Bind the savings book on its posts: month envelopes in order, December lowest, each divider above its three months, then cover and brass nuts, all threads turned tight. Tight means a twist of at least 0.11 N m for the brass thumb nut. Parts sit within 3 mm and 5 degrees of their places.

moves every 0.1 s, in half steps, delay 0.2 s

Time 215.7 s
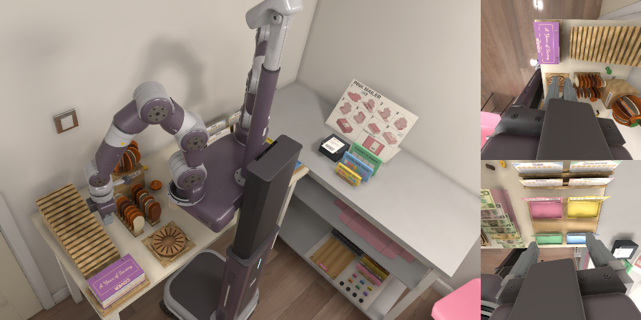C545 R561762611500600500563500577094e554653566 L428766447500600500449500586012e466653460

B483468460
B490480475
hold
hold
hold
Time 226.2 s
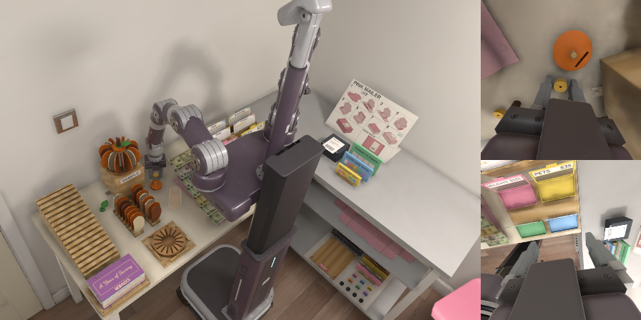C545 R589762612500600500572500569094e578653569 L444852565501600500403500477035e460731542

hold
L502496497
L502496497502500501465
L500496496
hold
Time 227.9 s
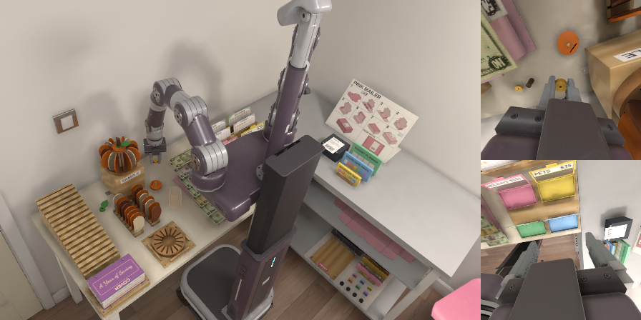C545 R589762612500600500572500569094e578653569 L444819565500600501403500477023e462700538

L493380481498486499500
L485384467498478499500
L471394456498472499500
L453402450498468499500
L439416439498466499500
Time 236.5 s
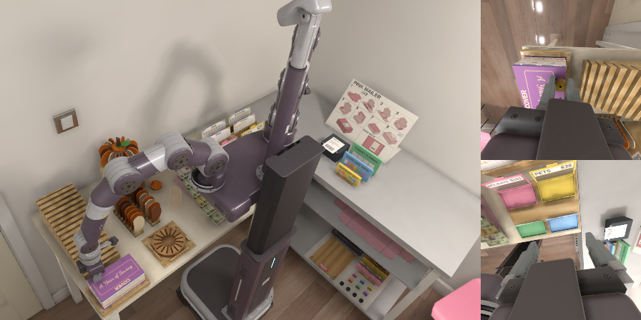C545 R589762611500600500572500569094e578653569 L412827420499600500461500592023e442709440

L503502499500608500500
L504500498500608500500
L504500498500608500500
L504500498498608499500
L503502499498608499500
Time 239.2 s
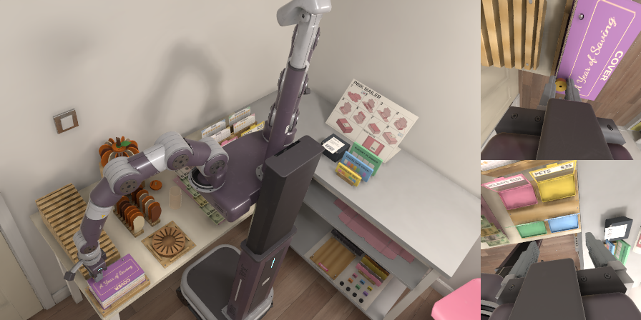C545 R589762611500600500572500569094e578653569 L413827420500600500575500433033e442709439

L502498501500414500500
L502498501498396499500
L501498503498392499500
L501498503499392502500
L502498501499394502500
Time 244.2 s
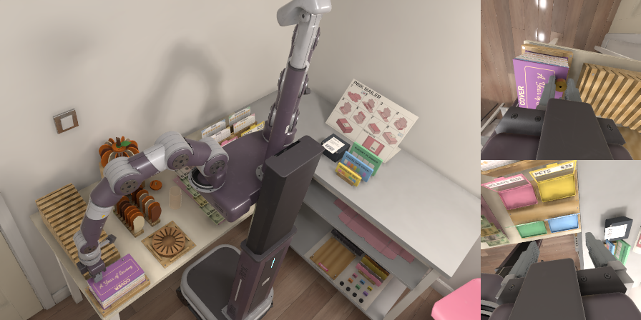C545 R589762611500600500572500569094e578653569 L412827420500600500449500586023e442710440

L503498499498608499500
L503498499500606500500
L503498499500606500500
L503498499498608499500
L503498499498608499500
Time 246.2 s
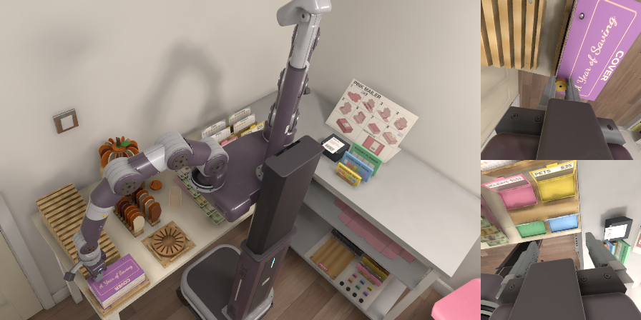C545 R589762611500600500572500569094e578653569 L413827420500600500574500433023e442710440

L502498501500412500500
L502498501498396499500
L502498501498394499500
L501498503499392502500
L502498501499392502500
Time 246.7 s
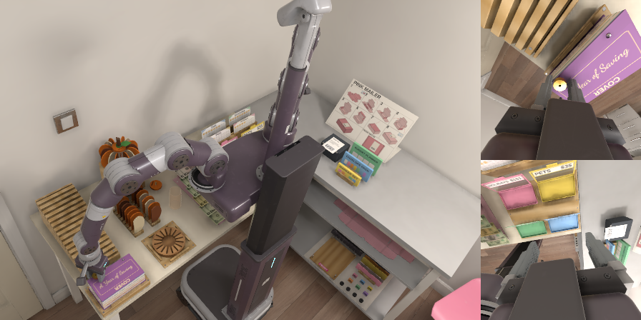C545 R589762611500600500572500569094e578653569 L413827420500600500600500494033e442710440

L500498500500394500500
L500498500500394500500
L502498501500392500500
L502498501500392500500
L502498501500392500500
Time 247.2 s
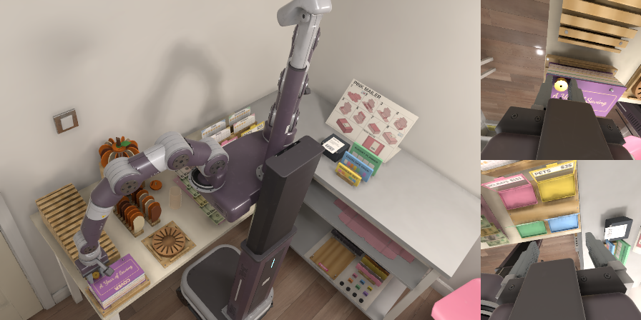C545 R589762611500600500572500569094e578653569 L413827420500600500558500582033e442710440

L502498501500392500500
L502498501500394500500
L502498501500394500500
L502498501500394500500
L500498500499392502500
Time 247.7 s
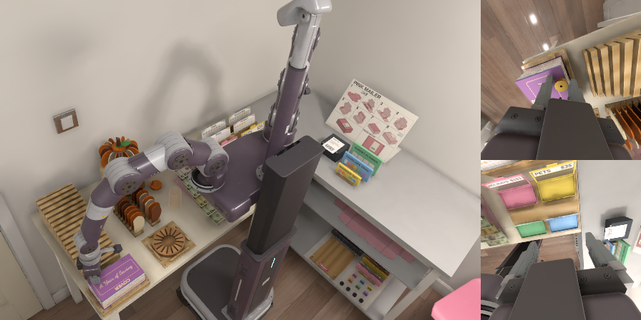C545 R589762611500600500572500569094e578653569 L413827420500600500460500592033e442710440

L500498500499392502500
L501498503500392500500
L501498503500394500500
L502500501499394502500
L502498501499392502500
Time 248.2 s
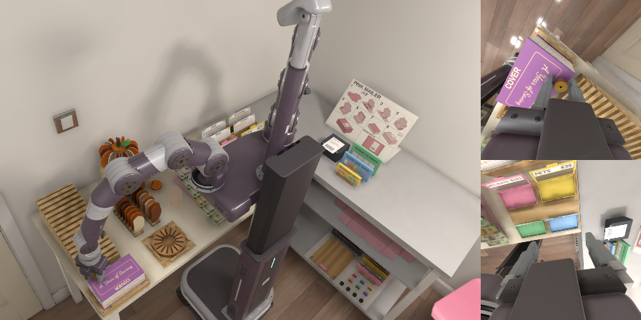C545 R589762611500600500572500569094e578653569 L413827420501600500401501513033e442710440

L502498501500392500500
L502498501500394500500
L502498501499394502500
L502498501499392502500
L502498501500392500500
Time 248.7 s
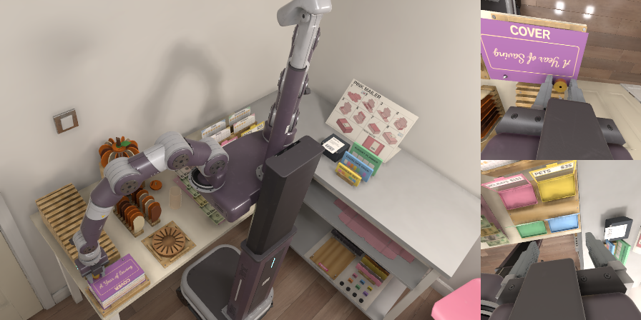C545 R589762611500600500572500569094e578653569 L413827420500600500437500422033e442710440

L502498501500394500500
L500498500500402500481
L500498500500440500500
L500498500499490502500
L501498498499546502500
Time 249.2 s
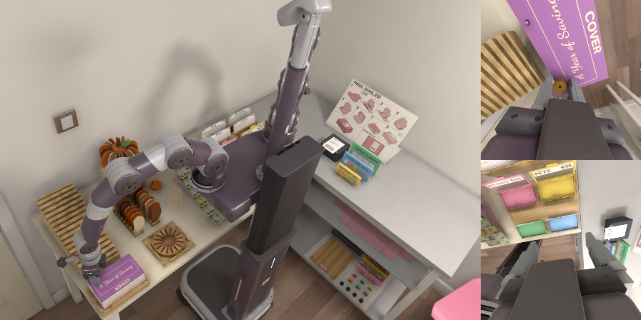C545 R589762611500600500572500569094e578653569 L413827420501600500527500404023e442710440

L501498498500588500500
L501498498500606500500
L501498498500608500500
L500498500500608500500
L502498501500610500500
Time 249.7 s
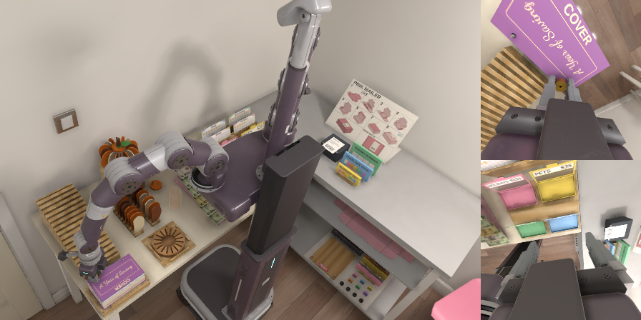C545 R589762611500600500572500569094e578653569 L413827420500600500466500406023e442710440

L503498499500610500500
L503498499500606500500
L503498499500606500500
L502498501500608500500
L503498499500606500500
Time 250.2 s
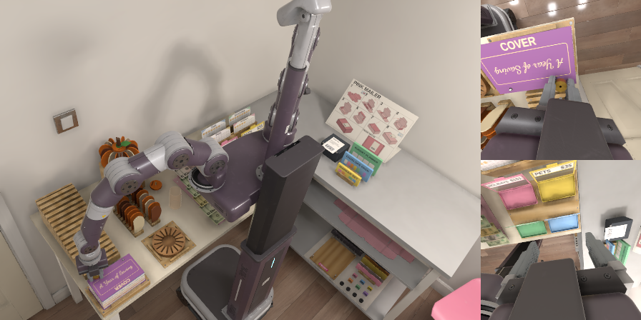C545 R589762611500600500572500569094e578653569 L413827420500600500402500480023e443710440

L503498499500608500500
L503498499498608499500
L503500499498606499500
L503498499500606500500
L503498499500608500500
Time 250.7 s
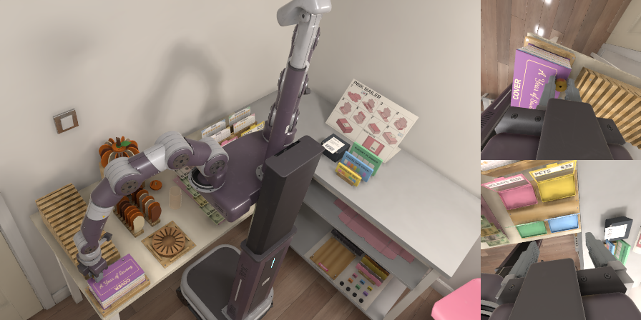C545 R589762611500600500572500569094e578653569 L412827420500600500433500574023e443710440

L503498499498608499500
L503500499498608499500
L503498499498608499500
L503498499498606499500
L503498499498606499500
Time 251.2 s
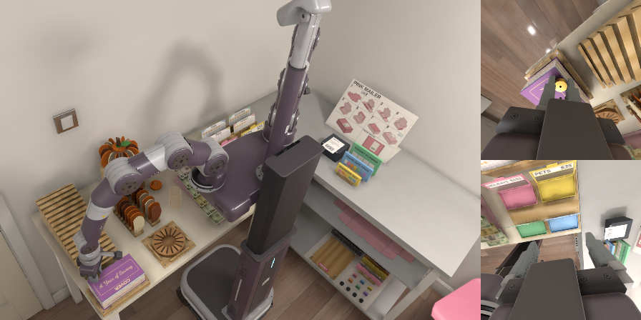C545 R589762611500600500572500569094e578653569 L412827420500600500528500596023e443710440

L503498499500606500500
L503498499500608500500
L503498499500608500500
L503498499500608500500
L503498499500606500500
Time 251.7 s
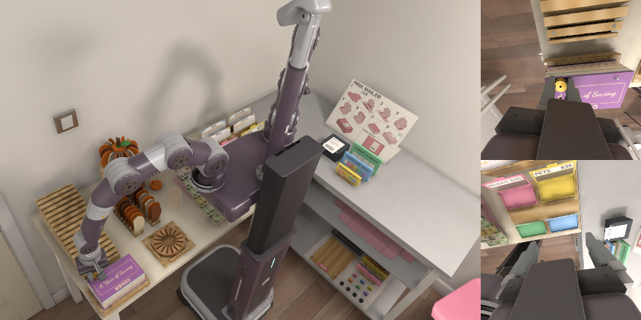C545 R589762611500600500572500569094e578653569 L413827421500600500597500526023e442710440

L503498499500606500500
L501498498500600500500
L501498498500562500500
L501498498499522502500
hold
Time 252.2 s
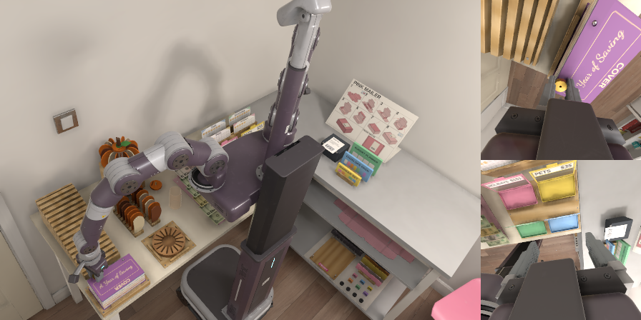C545 R589762611500600500572500569094e578653569 L413827421500600500577500436023e442710440

hold
L501498498500496500510
L501498498500486500500
L503498499500450500500
L502498501500412500500
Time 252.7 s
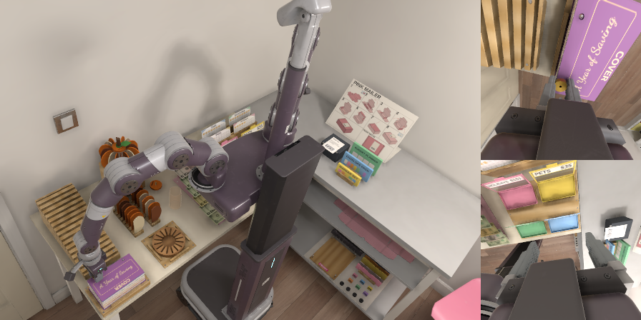C545 R589762611500600500572500569094e578653569 L413827420500600500575500434033e442710440

L502498501498396499500
L502498501498392499500
L501500503499392502500
L500498500499392502500
L502498501500394500500
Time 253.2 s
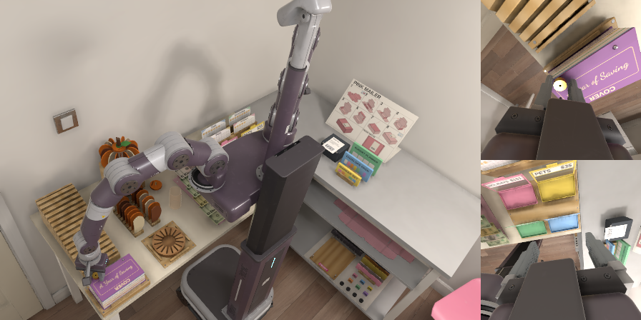C545 R589762611500600500572500569094e578653569 L413827420500600500599500514033e442710440

L502498501500394500500
L502498501500394500500
L502498501500392500500
L502498501500392500500
L502498501500394500500
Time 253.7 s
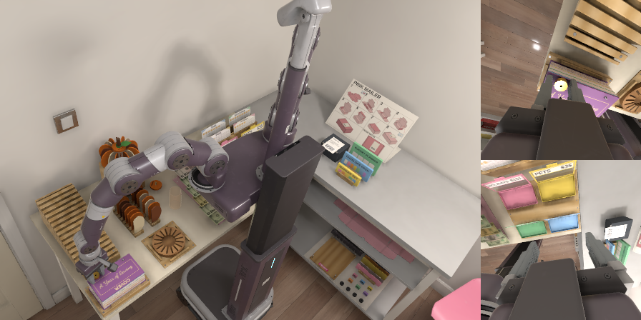C545 R589762611500600500572500569094e578653569 L413827420500600499540500592033e442710440

L502498501500394500500
L502498501500392500500
L500498500500392500500
L500498500499394502500
L502498501499394502500
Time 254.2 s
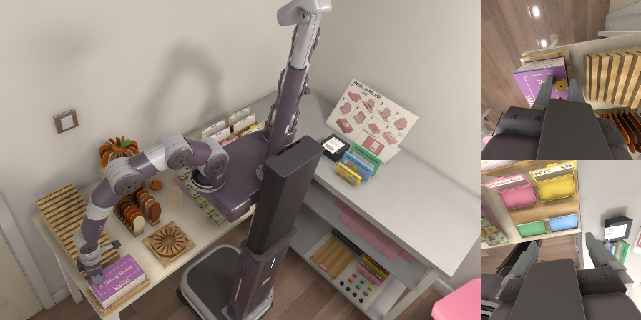C545 R589762611500600500572500569094e578653569 L413827420501600500442501581033e442710440

L501498503500392500500
L502498501500392500500
L502498501499394502500
L502498501499394502500
L502498501500394500500
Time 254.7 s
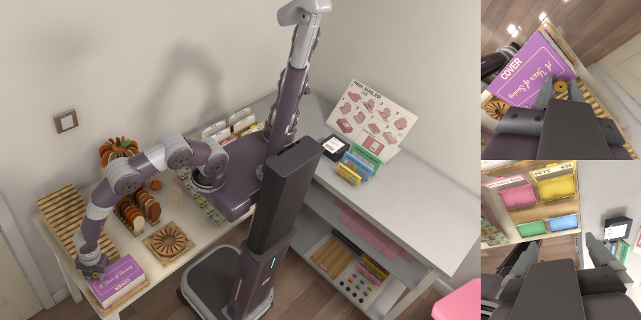C545 R589762611500600500572500569094e578653569 L413827420500600500400500492033e443710440

L502498501500392500500
L500498500499392502500
L500498500499394502500
L502498501500394500500
L502498501500394500500
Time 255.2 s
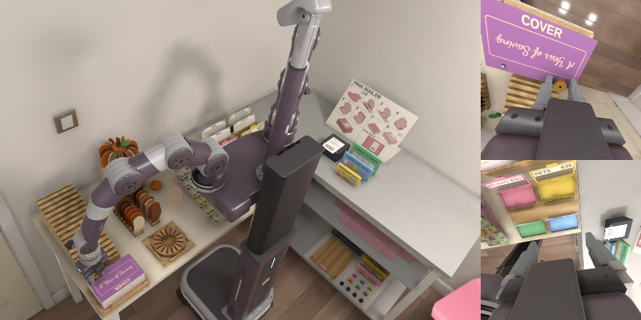C545 R589762611500600500572500569094e578653569 L413827420500600500446500416033e443710440

L502498501500400500481
L501498503500440500500
L500498500499490502500
L500498500499546502500
L501498498500588500500
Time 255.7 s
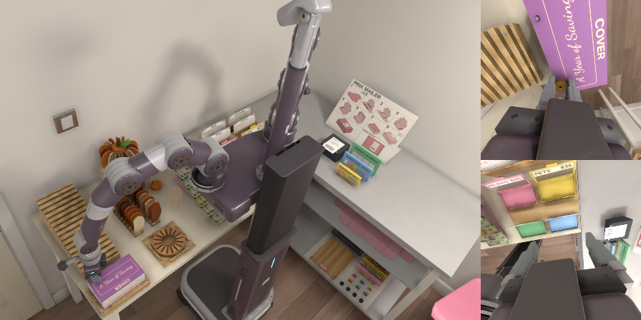C545 R589762611500600500572500569094e578653569 L413827421500600500529500404024e443710440

L500498500500604500500
L500498500500606500500
L500498500500608500500
L500498500500608500500
L500498500500606500500
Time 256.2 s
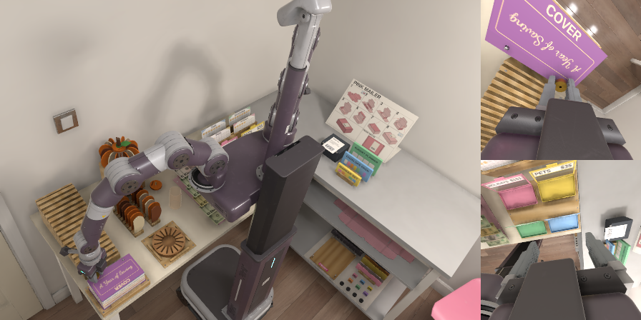C545 R589762611500600500572500569094e578653569 L413827420500600500448500415024e443710440

L502498501500608500500
L502498501500608500500
L502498501500608500500
L502498501500606500500
L502498501500606500500
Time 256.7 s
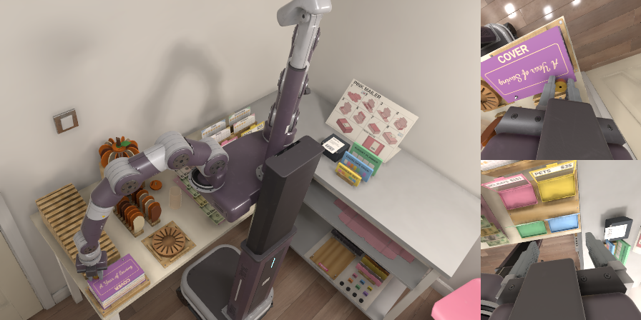C545 R589762611500600500572499569094e578653569 L413827420500600500400500501024e443710440

L503498502500608500500
L503498502500608500500
L504500500498606499500
L504500500498608499500
L504498500501608498500
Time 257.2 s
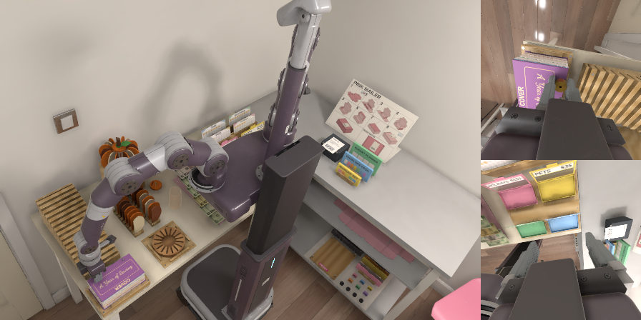C545 R589762611500600500572499569094e578652569 L412827420499600500449500586024e443710440

L504498500499608497500
L504500500498606499500
L504500498500606500500
L504498498500608500500
L504500498498608499500
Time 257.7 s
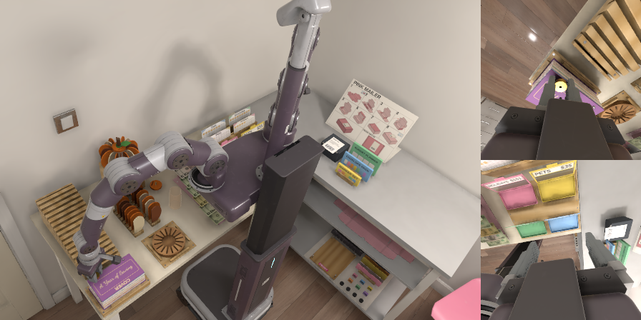C545 R589762611500600500572500569094e578653569 L412827421500600500547500589024e442710440

L504500498498606499500
L504498498500606500500
L502498497500608500500
L502500497500608500500
L502500497500608500500
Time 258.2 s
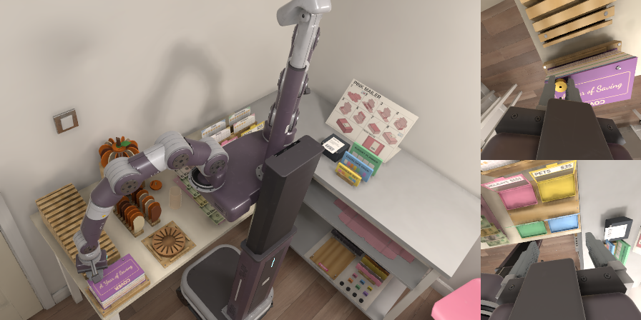C545 R589762611500600500572500569094e578653569 L413827421500600500600500506024e442710440

L502498497500598500500
L502498497500562500500
hold
hold
hold
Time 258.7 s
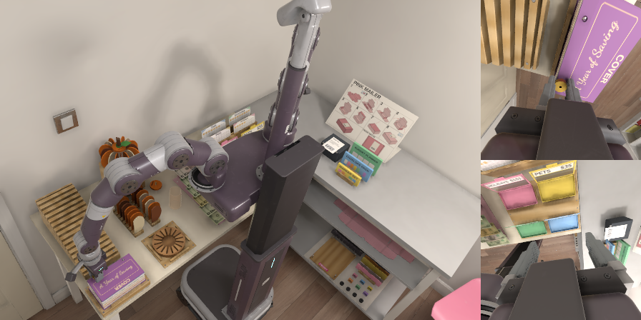C545 R589762611500600500572500569094e578653569 L413827421500600500575500433024e443710440

L503498499500500500500
hold
hold
hold
L501498498500496500510
L501498498499488502509
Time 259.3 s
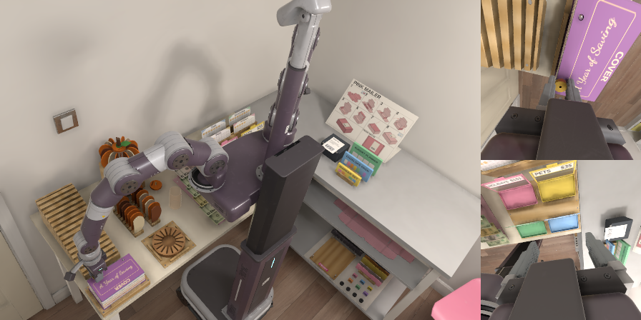C545 R589762611500600500572500569094e578653569 L413827421500600500574500433024e443710440

L501500498497454501500
L500500500500420500500
L502498501500406500500
L502498501500404500500
L502498501500404500500
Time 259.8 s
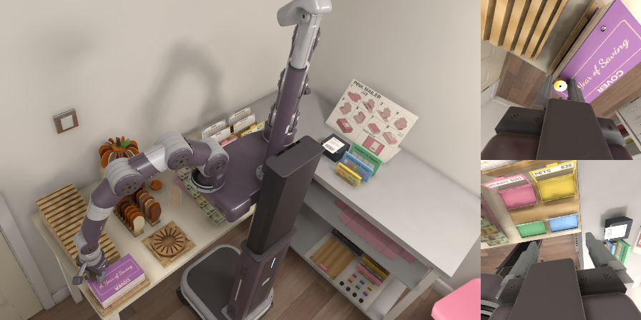C545 R589762611500600500572500569094e578653569 L413827420500600500598500478033e443710440

L502498501500404500500
L502498501500404500500
L502498501500404500500
L502498501500404500500
L501498503500404500500
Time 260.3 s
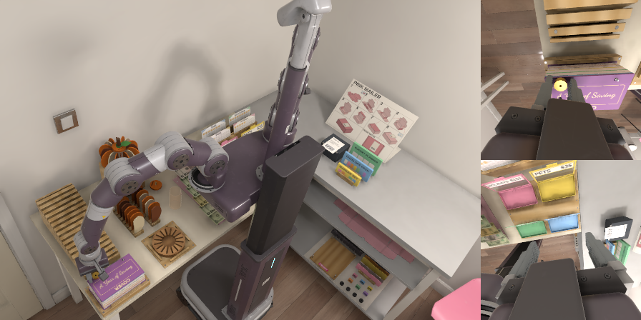C545 R589762611500600500572500569094e578653569 L413827420500600500576500565033e443710440

L499498502500404500500
L500498500500404500500
L502498501500404500500
L502498501500404500500
L502498501500404500500
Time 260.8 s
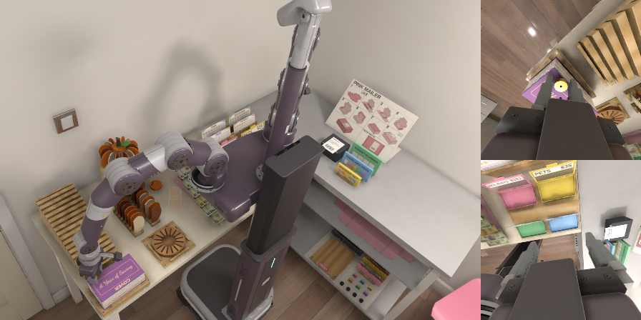C545 R589762611500600500572500569094e578653569 L413827420500600500495500600033e442710440

L502498501500410500482
L502498501500448500500
L500498500499494502500
L503498499500546500500
L503498499500588500500
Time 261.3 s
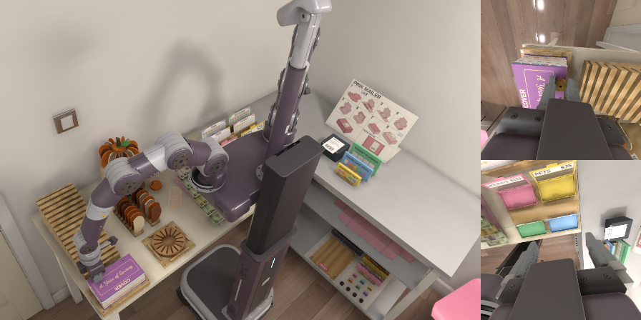C545 R589762611500600500572500569094e578653569 L413827420500600500441500581022e442710440

L503498499500606500500
L503498499500610500490
L503498499500610500500
L503498499500606500500
L503498499500582500500
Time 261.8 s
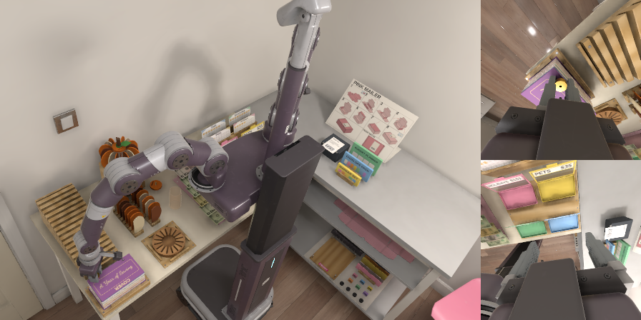C545 R589762611500600500572500569094e578653569 L413827420500600500531500595022e442710440

L503498499500558500500
L503498499500548500500
L503498499500546500500
L503498499500544500500
L503498499500544500500
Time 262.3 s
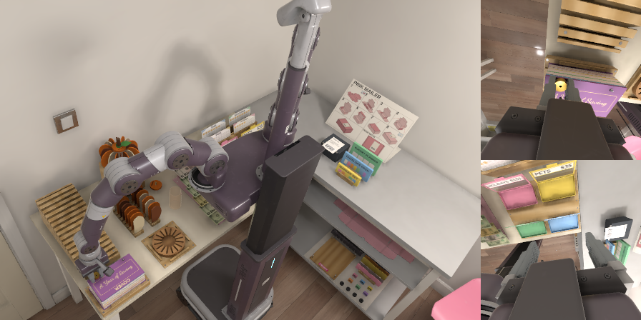C545 R589762611500600500572500569094e578653569 L413827420500600500579500561022e443710440

L503498499500546500500
L503498499500546500500
L503498499500544500500
L503498499500544500500
L503498499500544500500
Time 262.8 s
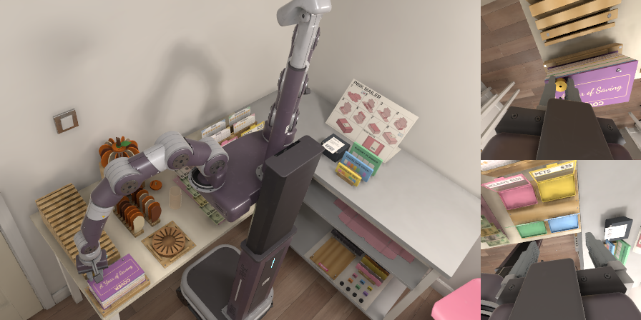C545 R589762611500600500572500569094e578653569 L413827420499600500597501523022e443710440

L503498499500546500500
L503498499500546500500
L503498499498544499500
L502498501500492500500
hold
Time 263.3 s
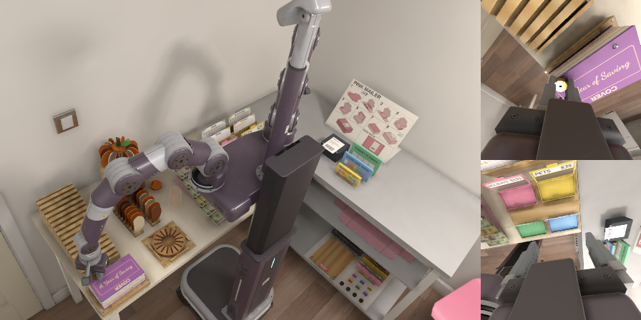C545 R589762611500600500572500569094e578653569 L413827420500600500598500482022e442710440

hold
hold
hold
L502498501500508500500
L502498501500514500500
hold
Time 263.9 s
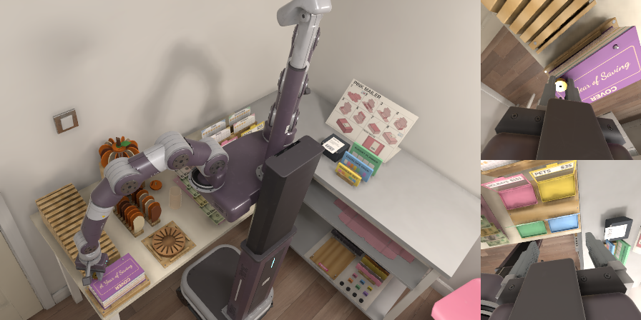C545 R589762611500600500572500569094e578653569 L413827420500600500600500491022e442710440

L503498499500504500500
hold
hold
L502498501500496500513
L502496501500492500500
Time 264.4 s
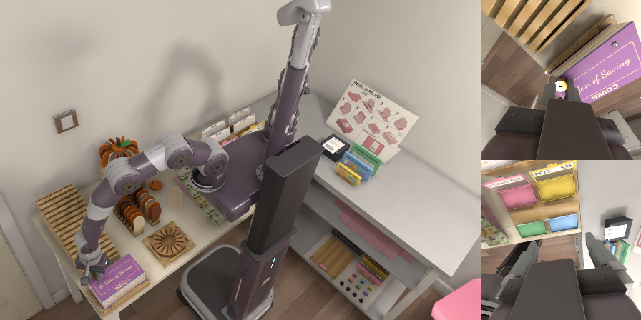C545 R589762611500600500572500569094e578653569 L413827420500600500599500487022e443710440

L502488501500494500500
L502480501
L500474500
L500474500
L502482501
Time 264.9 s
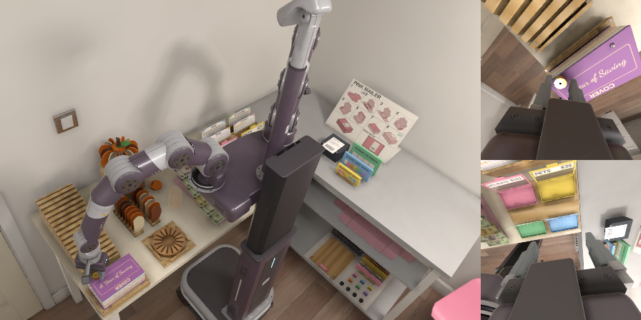C545 R589762611500600500572499569094e578653569 L413824420500600500600500491035e443707440

hold
hold
hold
L500468500
L500432500
L503402502
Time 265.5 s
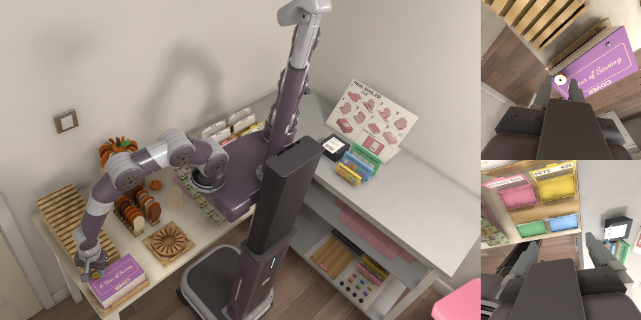C545 R589762611500600500572499569094e578653569 L413821420500600500600500491035e444703441

L503384502
L504378505
L505380515
L512392542501504498500
L513408571501508498500
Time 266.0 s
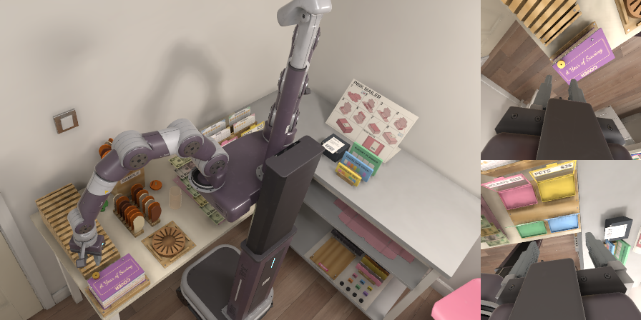C545 R589762611500600501572499569094e578653569 L413793421499600499600501491035e452680447

L493426592501508498500
L473442601503508499500
L462456608503508499500
L462470612501508498500
L467480618501506498500
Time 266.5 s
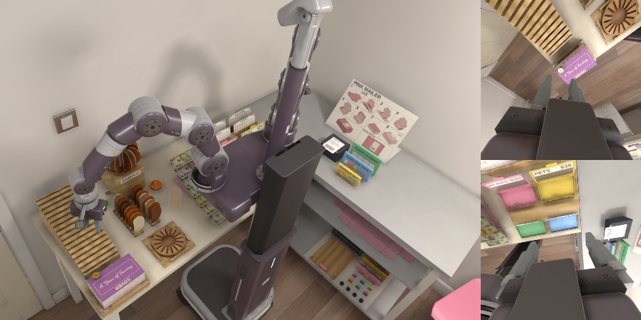C545 R589762611500600500572500569094e578653569 L411772443499600499599501484035e458666463

L475486621503506499500
L483490623502506501500
L490494623502504501500
L499496624503504499500
L506500624503504499500
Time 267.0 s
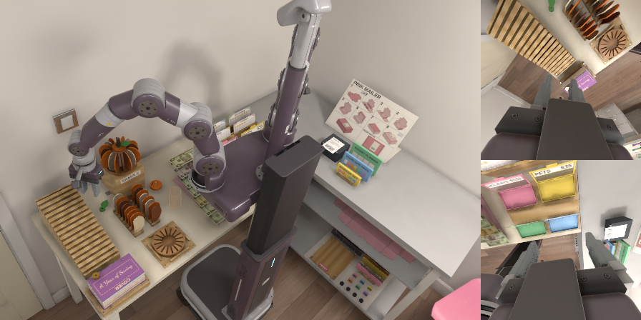C545 R589762611500600500572499569094e578652569 L404768475500600499598500479035e456665480

L515502624502504501500
L524504622502506501500
L533506619
L541508617503504499500
L550510613503504499500
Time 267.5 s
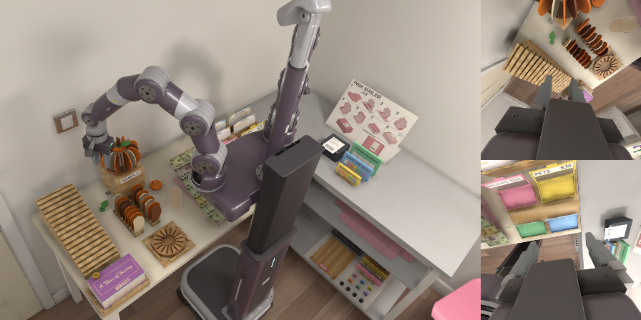C545 R589762611500600500572499569094e578652569 L408768508499600499597500475035e458665495

L555512609503504499500
L563514604503504499500
L568516600503506499500
L575522595503506499500
L581526590503504499500
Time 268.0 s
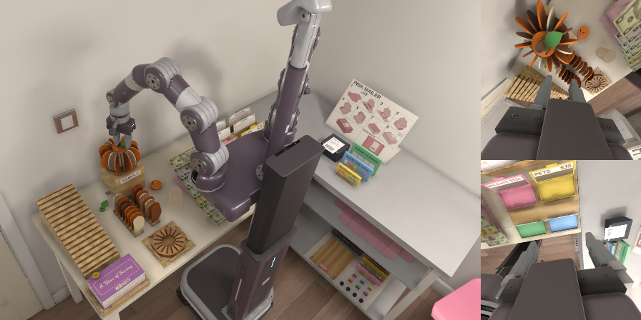C545 R589762612500600500572500569094e578652569 L422772538499600499596500471035e464667510

L585532583503504499500
L588538578503506499500
L592546568503506499500
L589554562501506498500
L579566562501506498500
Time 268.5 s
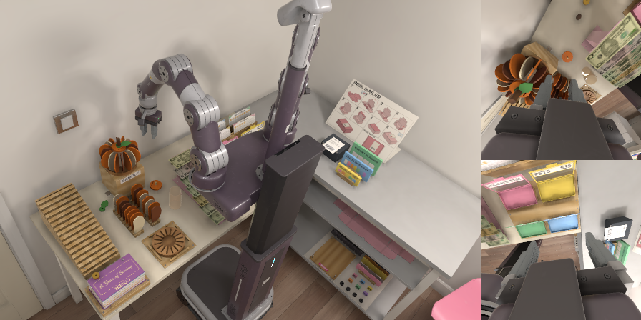C545 R589762612500600500572500569094e578652569 L445781562499600500594501467035e473672525

L568574565503508499500
L549578572503506499500
L534582579503506499500
L525590578
L523596573503504499500
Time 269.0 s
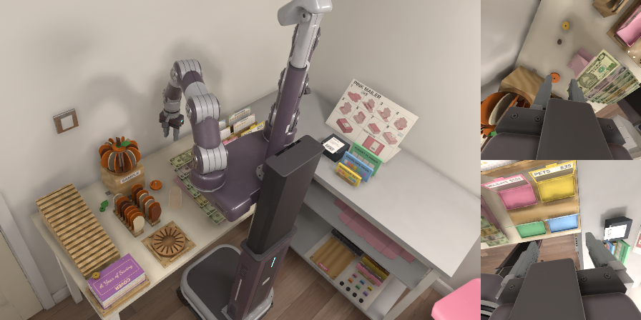C545 R589762612500600500572500569094e578652568 L462800580499600499592501461035e479690543

L519602561503506499500
L516608547
L514614534503504499500
L509614524504504500500
L503592514
